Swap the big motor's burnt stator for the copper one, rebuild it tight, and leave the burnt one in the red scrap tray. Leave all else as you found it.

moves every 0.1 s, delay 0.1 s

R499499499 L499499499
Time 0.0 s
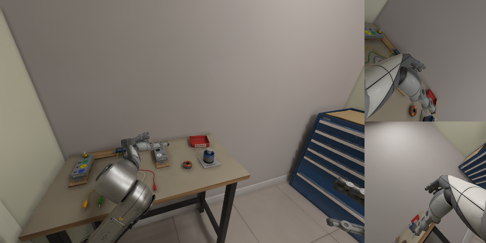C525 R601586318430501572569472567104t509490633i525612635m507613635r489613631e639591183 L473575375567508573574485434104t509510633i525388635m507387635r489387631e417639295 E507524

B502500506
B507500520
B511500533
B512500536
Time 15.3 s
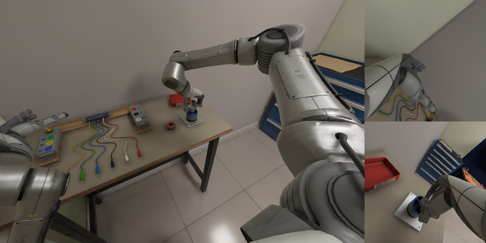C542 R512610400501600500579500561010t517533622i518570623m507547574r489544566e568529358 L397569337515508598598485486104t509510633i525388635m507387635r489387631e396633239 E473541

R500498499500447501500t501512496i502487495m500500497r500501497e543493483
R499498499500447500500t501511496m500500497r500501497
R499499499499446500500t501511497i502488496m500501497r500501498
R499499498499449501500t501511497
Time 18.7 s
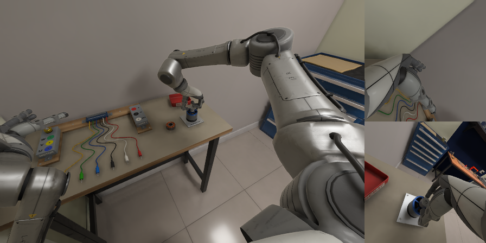C542 R511610400499600500599501514021t516525622i517577624m507547579r489543571e560532360 L397569337515509599598485487104t509510633i525388635m507387635r489387631e396633240 E473541

R499498499500553499500e469505503
R500497500500553499500
R500499500500553500500
R501500499500552500500
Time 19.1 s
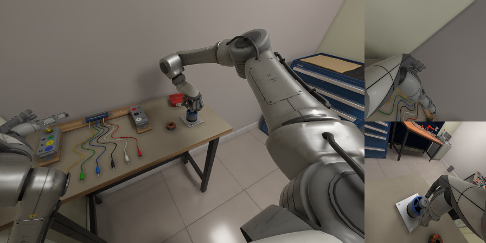C542 R511610401500600500579500439021t516525622i517577624m507547580r489543571e549534361 L397569337515509599598485486104t509510633i525388635m507387635r489387631e396633240 E473541

R501500499500552500500
R501500499500552500500e517517500
R502499499500550500500t500502500i500498500
R501499499500538501500t501505500i501495500
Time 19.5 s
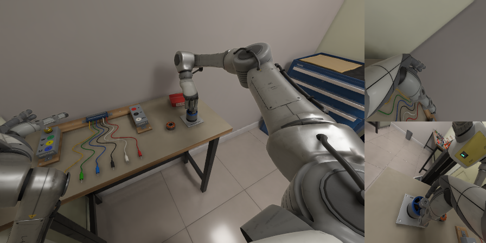C542 R511610401501600500512500401021t516525622i517577624m507547580r489543571e553542362 L397569337515509598598485486104t509510633i525388635m507387635r489387631e396633239 E473541

R501499499500524501500i501495500
R500499498500511501500t501505500i501495500
R500499498500502501500t500502500i500497499
R500499498500493500500t500505499i500495498m500500498r500501498
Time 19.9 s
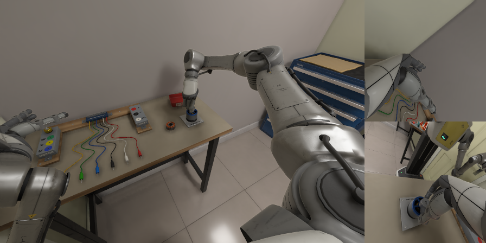C542 R511610401500600500481500402014t516529622i518571624m507547580r489543571e561544361 L397569337515509598598485486104t509510633i525388635m507387635r489387631e396633239 E473541

R500499498500483500500t500510497i501491496m500500496r500500497
R500499498500468500500t501511497i502490496r500500497
R500499498500455500500t501512497i502489496m500500497r500500497
R500498497500449500500t501512497m500500497r500500497
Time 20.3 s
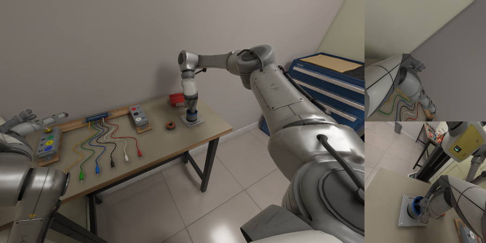C542 R511610401499600500517500401011t517531622i518570623m507547576r489543568e556543362 L397569337515509598598485486104t509510633i525388635m507387635r489387631e396633239 E473541

R500498497501447499500t501511497m500500497r500500497
R500498498501447499500t501511497m500500497r500500497e486477497
R500498498500447499500t500510498i501491497m500500497r500501497
R501498498500447499500t500509498m500500497r500501497
